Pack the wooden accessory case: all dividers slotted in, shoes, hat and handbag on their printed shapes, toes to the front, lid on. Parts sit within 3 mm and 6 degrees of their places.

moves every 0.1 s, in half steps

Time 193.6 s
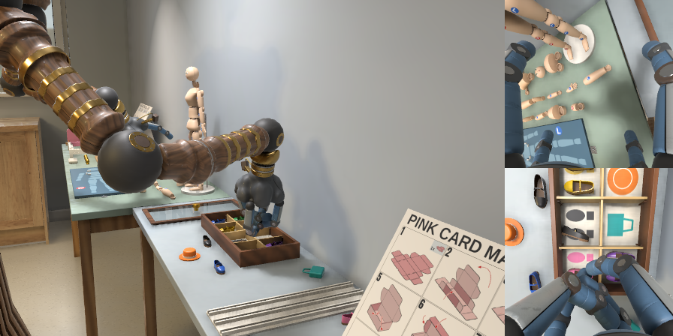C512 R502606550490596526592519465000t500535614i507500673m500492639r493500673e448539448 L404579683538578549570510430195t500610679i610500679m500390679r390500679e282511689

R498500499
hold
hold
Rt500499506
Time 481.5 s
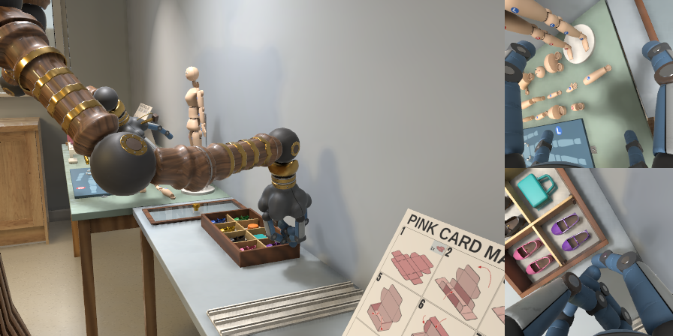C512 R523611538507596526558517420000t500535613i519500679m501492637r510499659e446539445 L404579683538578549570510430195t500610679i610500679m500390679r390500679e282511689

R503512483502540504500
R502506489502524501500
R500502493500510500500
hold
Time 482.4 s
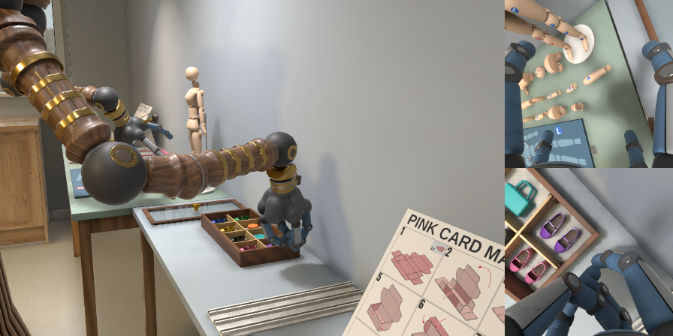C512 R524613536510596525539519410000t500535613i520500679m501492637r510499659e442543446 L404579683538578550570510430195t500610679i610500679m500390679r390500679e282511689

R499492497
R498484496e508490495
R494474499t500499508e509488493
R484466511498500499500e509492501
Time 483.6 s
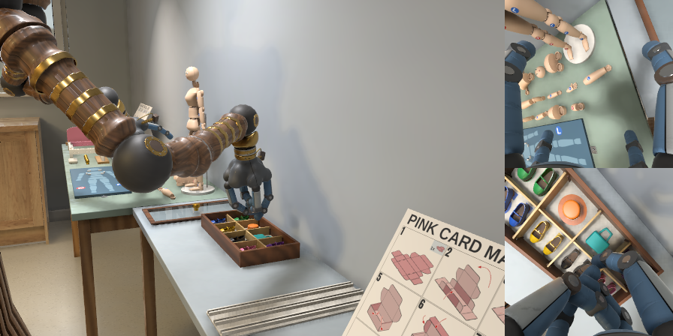C512 R498601570507599516538512408000t500535613i520500679m501492637r510499659e451542464 L404579683538578550571510430195t500610679i610500679m500390679r390500679e282511689

R441492574496500502500e516498566
R459494552497500501500t500499507
R474496531499498502500t500499506
R488498512
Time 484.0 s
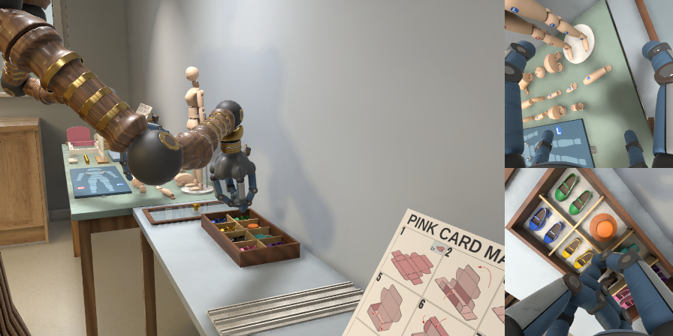C512 R488600583506599512539509408000t500535614i520500679m501492638r510499659e453542475 L404579683538578549570510430195t500610679i610500679m500390679r390500679e282511689

R497498501t500499507
Rt500499508
hold
hold
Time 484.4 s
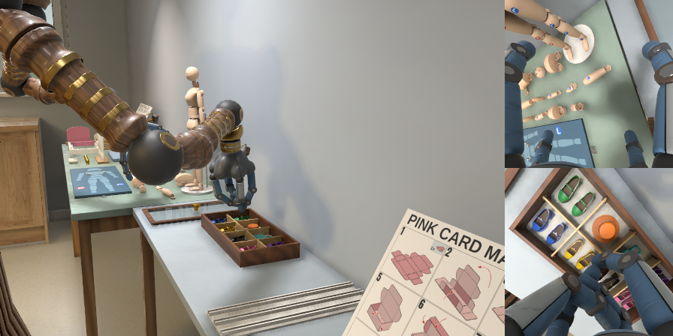C512 R488600584505599513539510408000t500535613i520500679m501492637r511499659e453542476 L404579683538578549570510430195t500610679i610500679m500390679r390500679e282511689

R502500501498492499500t500499508
R506504501497482498500
R513506506495468497500t500499507
R520510510492454498500t500499506e534462521
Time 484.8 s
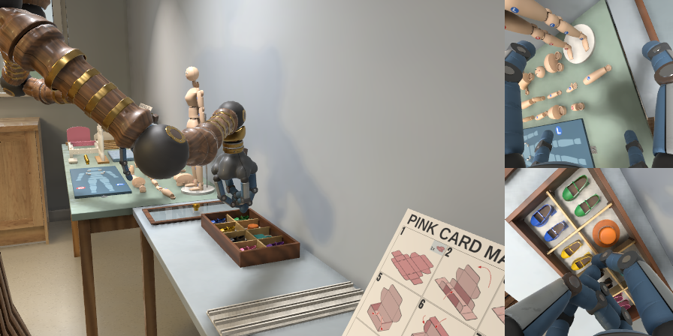C512 R490602585505599510555506417000t500535614i520500679m501492638r510499659e456540478 L404579683538578550571510430195t500610679i610500679m500390679r390500679e282511689

R526512515492442498500e542450530
R529514518492432498500t500499507e541450536
R529516518491428499500t500499508e535454542
R528514515491428499500e530456546
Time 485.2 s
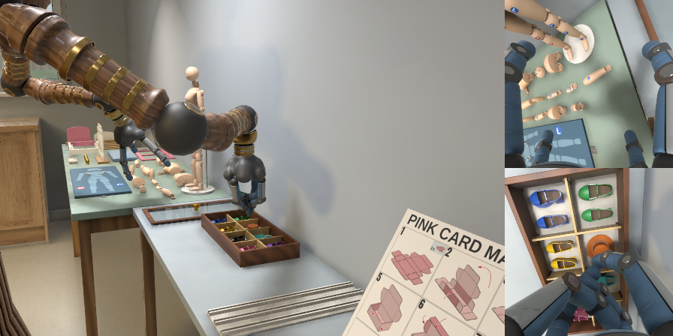C512 R497606589501600504590500455000t500535613i520500679m501492637r510499659e464529485 L404579683538578550570510430195t500610679i610500679m500390679r390500679e282511689

R525512513493436500500e524462542
R522510511495448501500t500499508e517470538
R515508507496462500500
R509502505498476499500t500499507
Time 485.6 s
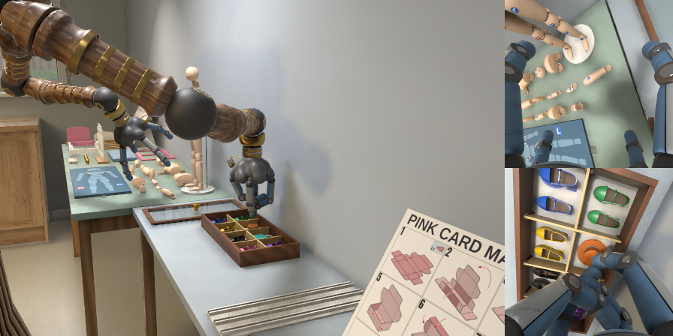C512 R501608592500600500600500490000t500535614i520500679m501492638r510499659e469522493 L404579683538578550570510430195t500610679i610500679m500390679r390500679e282511689

R504500500500490500500t500499506
hold
Rt500499507
R497498498t500499508
hold
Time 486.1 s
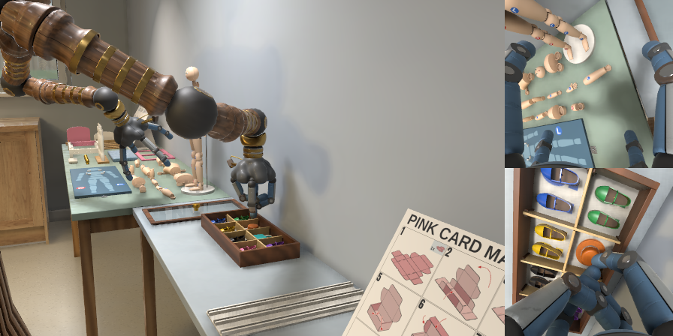C512 R502608592500600500600500493000t500535613i520500679m501492637r510499659e469522494 L404579683538578549570510430195t500610679i610500679m500390679r390500679e282511689

hold
Rt500499508i486500493r487501511
Ri484500491
Rt500499506i485500491r486501511
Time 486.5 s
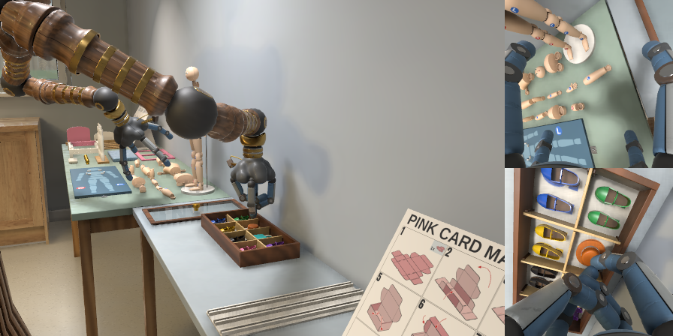C512 R501608592500600500600500492000t500535614i516500677m501492639r503499665e469522494 L404579683538578549570510430195t500610679i610500679m500390679r390500679e282511689

Ri485500491r485501510
Ri485500490r485500509
Ri486500490r487500507
Rt500500507i486500489
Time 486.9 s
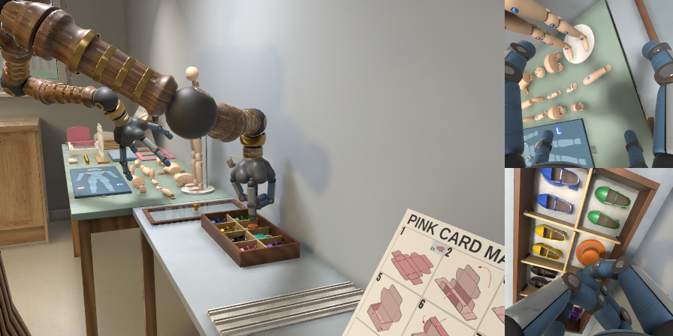C512 R501608592500600500600500492000t500534614i502500668m501492639r485500677e469522494 L404579683538578549570510430195t500610679i610500679m500390679r390500679e282511689

Rt500500508i487500488
Ri488500488r499500500
Ri488500488
Ri488501488
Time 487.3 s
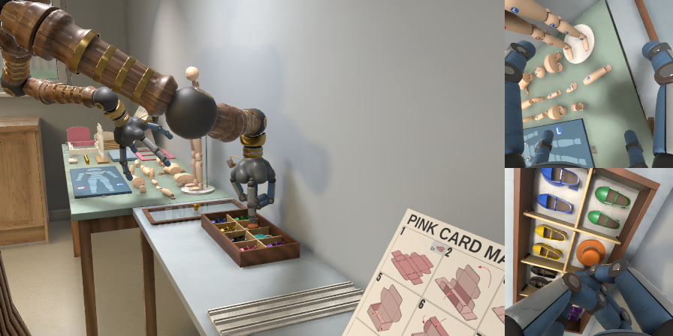C512 R501608592500600500600500492000t500535614i492500660m501492638r481500679e469522494 L404579683538578549570510430195t500610679i610500679m500390679r390500679e282511689

Rt500499506i488500487
R499500497500498500500
R499506497
R498512496t500499507
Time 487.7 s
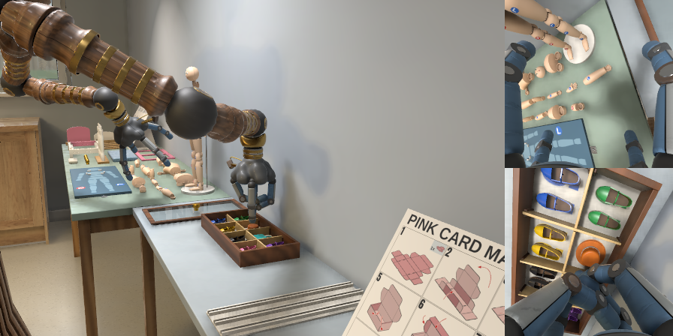C512 R501609592500600500600500493000t500535614i491499659m500492638r481500679e469522494 L404579683538578549570510430195t500610679i610500679m500390679r390500679e282511689

R498520496
R499522497t500500508
R499516497
R499510497i488501487
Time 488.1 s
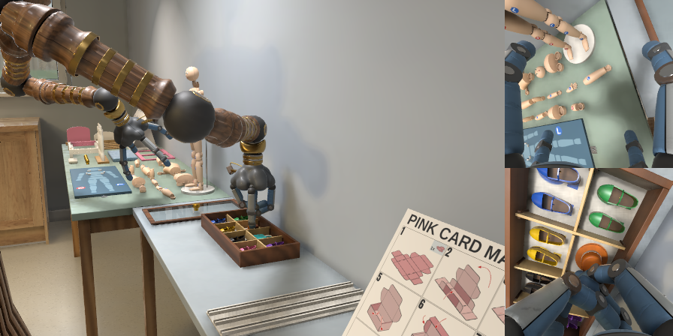C512 R501613592500600500600500493000t500535614i491499659m500492638r481500679e467524495 L404579683538578549570510430195t500610679i610500679m500390679r390500679e282511689

Rt500499508
Rt500499506
R500498500
R501498503
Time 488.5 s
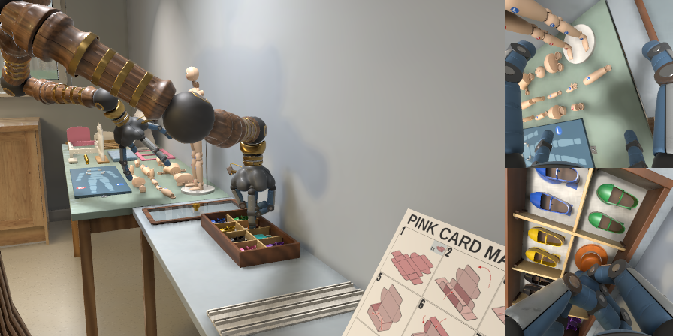C512 R501614592500600500600500493000t500535614i491500659m500492638r481500679e467524495 L404579683538578549570510430195t500610679i610500679m500390679r390500679e282511689

Rt500499507
R498496499t500499508
R498490499
R499484497
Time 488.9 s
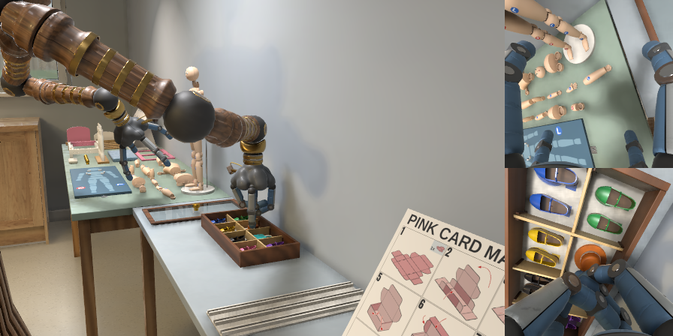C512 R501613592500600500600500493000t500535614i491499659m500492637r481500679e467524495 L404579683538578549570510430195t500610679i610500679m500390679r390500679e282511689

R499482495
R498482496e507488500
R499488497t500499507
R499494497t500499506
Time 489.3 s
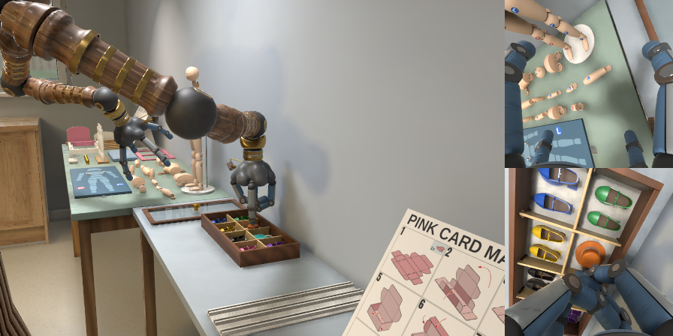C512 R502610592500600500600499493000t500535614i491499659m500492638r481500679e468522494 L404579683538578549570510430195t500610679i610500679m500390679r390500679e282511689

hold
Rt500499507
Rt500499508
R493498496497496498500
R487498494491492495500
R479500492485484491500
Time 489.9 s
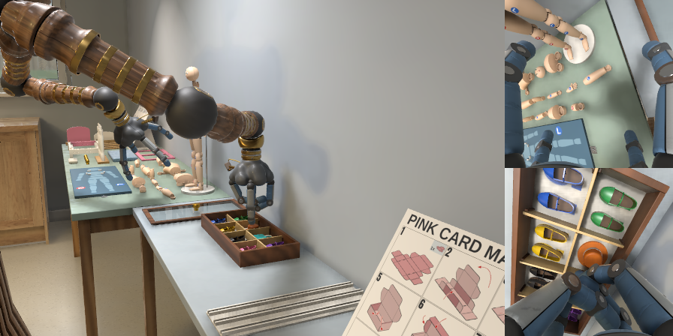C512 R500610592502600497600498496000t500535614i491499659m500492637r481500679e469522495 L404579683538578550570510430195t500610679i610500679m500390679r390500679e282511689

R472500488479476488500
R464500486472470485500t500499506
R461500483467468485500
R461500483468470488500e503478553
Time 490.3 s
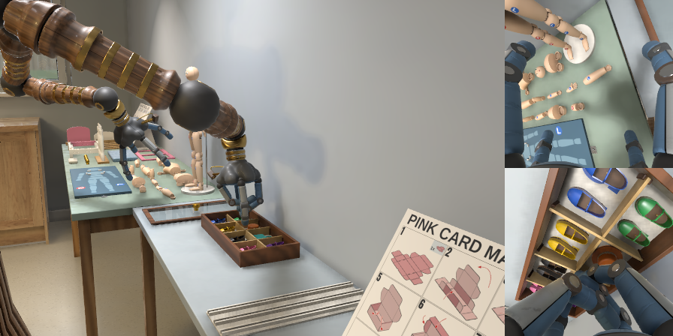C512 R494610588515597479598489519000t500535613i491499659m500492638r481500679e470518502 L404579683538578550571510430195t500610679i610500679m500390679r390500679e282511689

R467500485471474490500t500499507e501480549
R477500488478482494500t500500508
R485500493486490496500
R493498496494494499500
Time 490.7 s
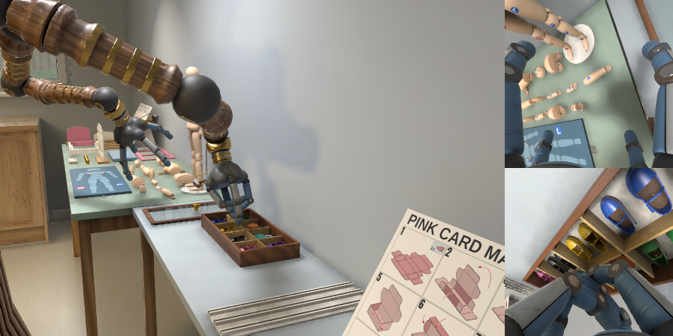C512 R489610586524591467593488534000t500535614i491499659m500492637r481500679e470516510 L404579683538578549570510430195t500610679i610500679m500390679r390500679e282511689

R498498496t500499508
hold
Rt500499507
Rt500499506
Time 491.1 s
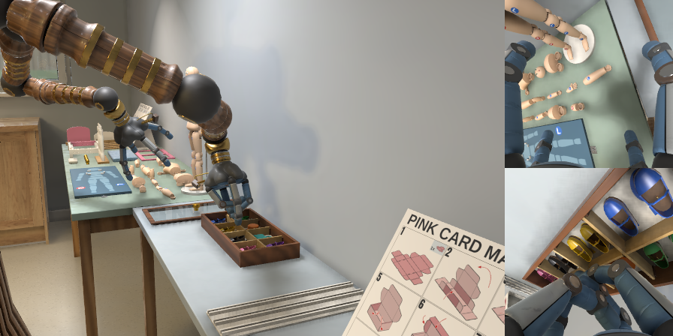C512 R489610586525591466593489536000t500535614i491499659m500492638r481500679e470515510 L404579683538578549570510430195t500610679i610500679m500390679r390500679e282511689

R497506498
R498514496t500499507
R498520496t500499508
R499520497
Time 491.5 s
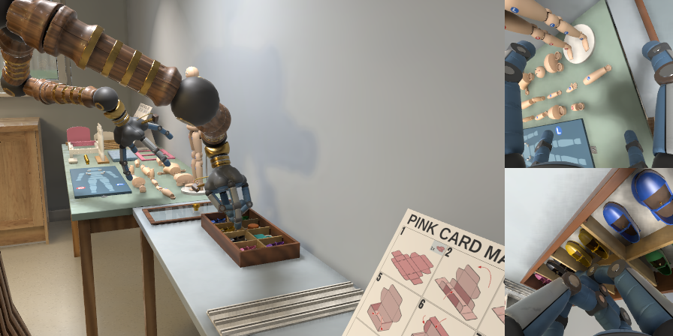C512 R488614585525591466593489536000t500535614i491499659m500492637r481500679e469517510 L404579683538578549570510430195t500610679i610500679m500390679r390500679e282511689

R499518497
R499512497
hold
R498498499t500499507
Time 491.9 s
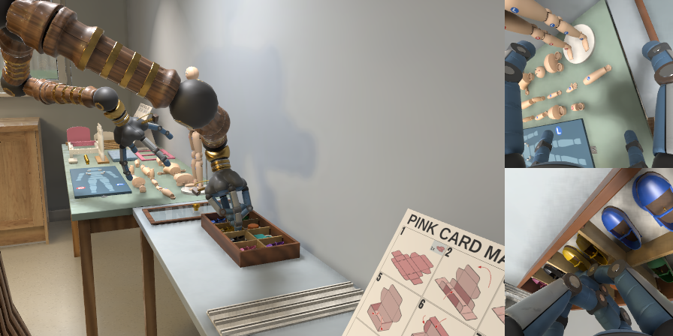C512 R489616585524591466593489536000t500535614i491499659m500492638r481500679e468518511 L404579683538578549570510430195t500610679i610500679m500390679r390500679e282511689

R499498502t500499506
R498498503
R496498502t500499507
R497496501t500499508
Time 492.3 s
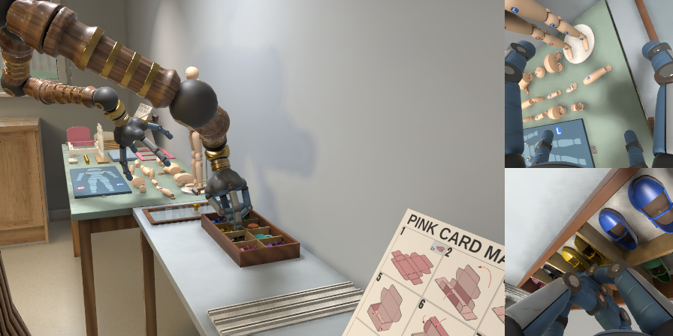C512 R488616586525591466593489536000t500535613i491499659m500492637r480500679e468518512 L404579683538578549570510430195t500610679i610500679m500390679r390500679e282511689

R499490497
R498484496
R498482496e506488501
R498482496
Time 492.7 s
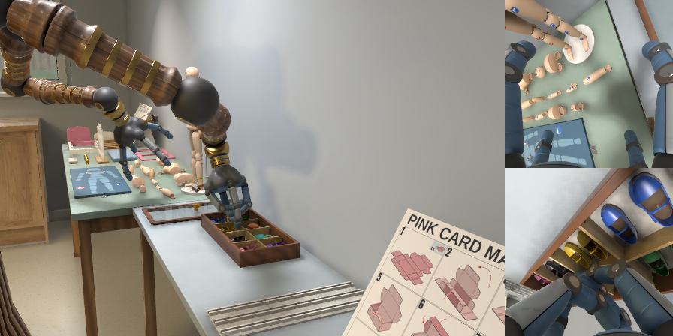C512 R488614586525591466593488536000t500535614i491499659m500492638r480500679e468517511 L404579683538578549570510430195t500610679i610500679m500390679r390500679e282511689

R499488497t500499507
R499494497t500499506
hold
Rt500499507
Rt500499508
R498496499
